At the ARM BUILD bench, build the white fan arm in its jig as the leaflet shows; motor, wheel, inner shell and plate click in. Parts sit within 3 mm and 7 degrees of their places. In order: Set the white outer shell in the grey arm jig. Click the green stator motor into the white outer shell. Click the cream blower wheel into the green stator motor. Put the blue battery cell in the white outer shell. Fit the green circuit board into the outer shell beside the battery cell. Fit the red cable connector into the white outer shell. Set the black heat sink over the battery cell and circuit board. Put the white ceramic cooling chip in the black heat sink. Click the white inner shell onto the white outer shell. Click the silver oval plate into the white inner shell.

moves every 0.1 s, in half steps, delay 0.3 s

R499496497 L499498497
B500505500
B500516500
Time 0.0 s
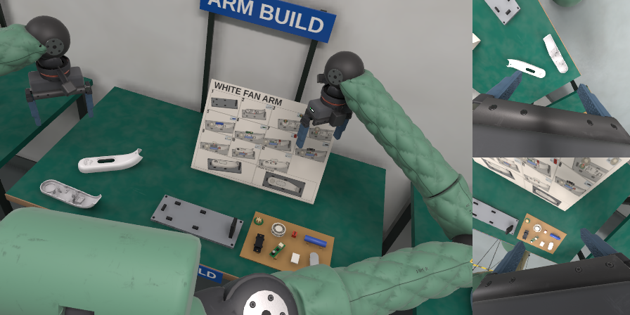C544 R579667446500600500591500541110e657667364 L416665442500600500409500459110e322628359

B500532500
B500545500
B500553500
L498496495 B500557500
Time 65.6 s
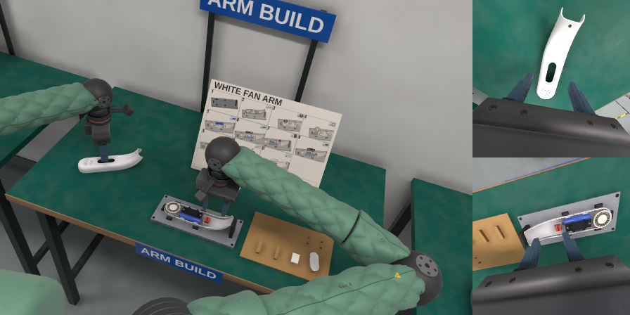C544 R520718420500600501405499531030e621686348 L426724475500600500526500403070e340655383

R609500456e498576390
R607502456e494564395
R607506456e490552398
R608514454e486548398
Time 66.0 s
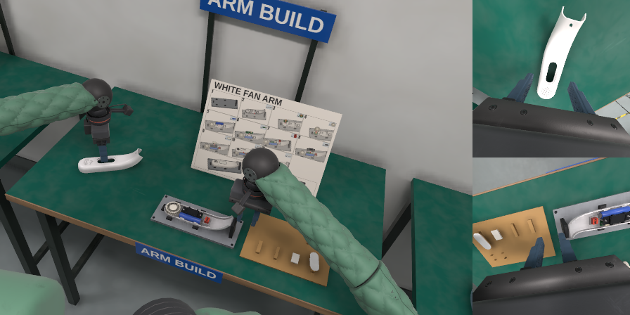C544 R542717411499600500405499531030e622706323 L426724475500600500526500403070e339656383

R600522457e491522400
R586530465e504484407
R561530474e505476431
R539528483e501490460
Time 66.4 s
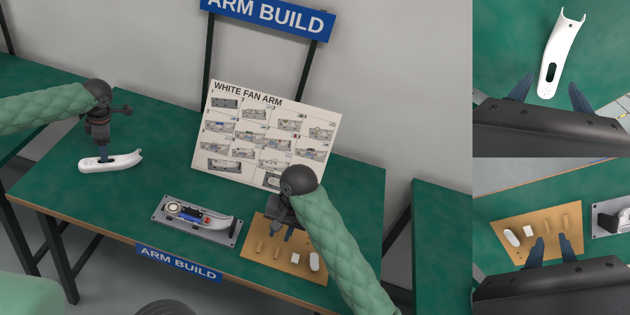C544 R564720402499600500405499531030e619716300 L426724475500600500526500403070e340656383

R516522491e498500484
R506516496500502500500e500500496
R501508498
hold
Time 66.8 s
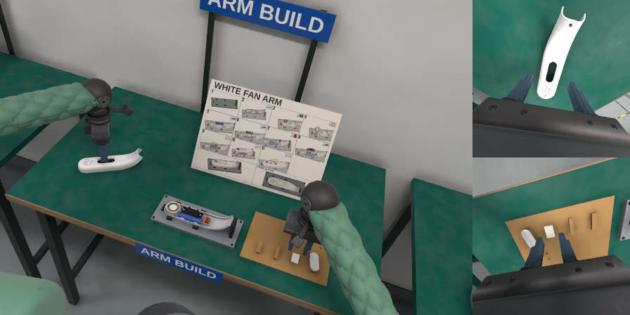C544 R573727398500600500405500531030e619714288 L426724475500600500526500403070e340656383

hold
hold
hold
R499512497500498500500
R499526497
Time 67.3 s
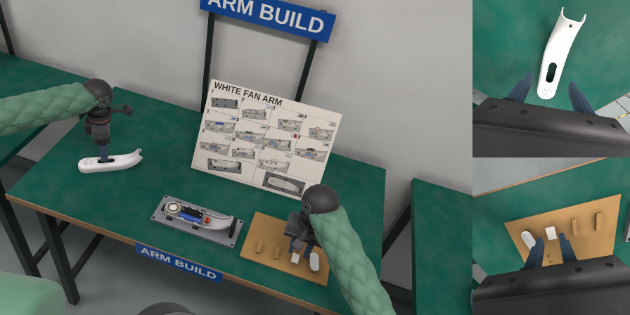C544 R574728398500600500405500532030e619714288 L426724475500600500526500403070e340656383

R499528497
R499522497
R499514497
R499508497
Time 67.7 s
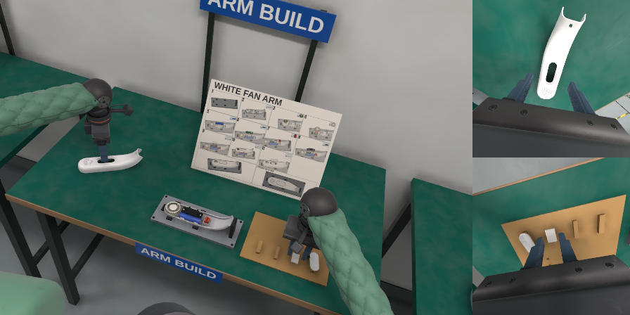C544 R574733398500600500405500531030e618715286 L426724475500600500526500403070e340656383

hold
hold
R501496498500500500470
hold
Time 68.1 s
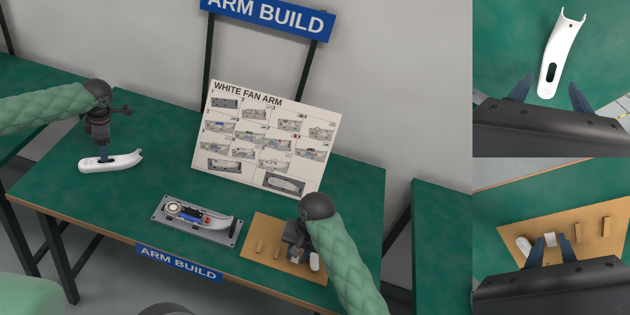C544 R574736398500600500405500531030e618715285 L426724475500600500526500403070e340656383

hold
hold
R497494497
R494476500501502498500
R486456503501508498500
